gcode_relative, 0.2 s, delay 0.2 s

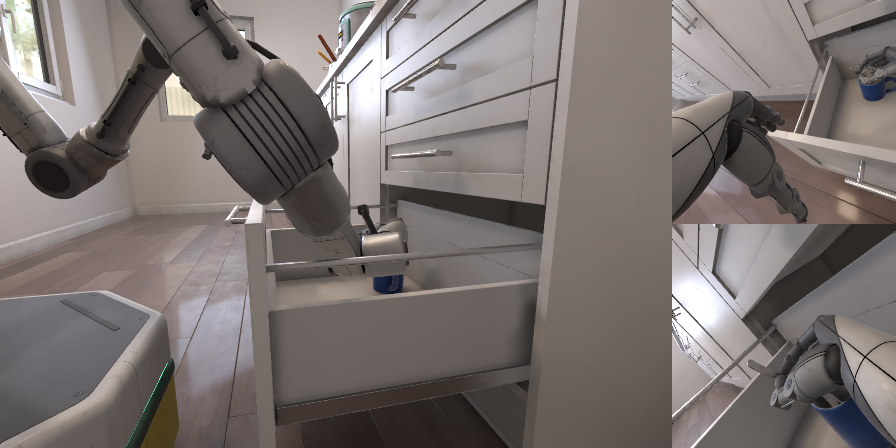R 699 -281 148, 49 85 -19, 87 -46 18, 0, tips 18 43 122, 19 61 124, 7 47 73, -11 44 65. L 484 -48 340, 0 0 -100, -100 0 0, 104, tips 9 10 133, 25 -112 135, 7 -113 135, -11 -113 131. Camera -10 -636 308, 83 53 -18, 54 -84 -2

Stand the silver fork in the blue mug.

T1 G91 G1 X-0.2 Y0.1 Z-0.4 A0.0 B0.0 C0.0 S0.1
T1 M100 (thumb) 0.5 -1.0 0.5
T1 M100 (index) 0.1 1.1 0.6
T2 G91 G1 X0.0 Y0.1 Z0.0
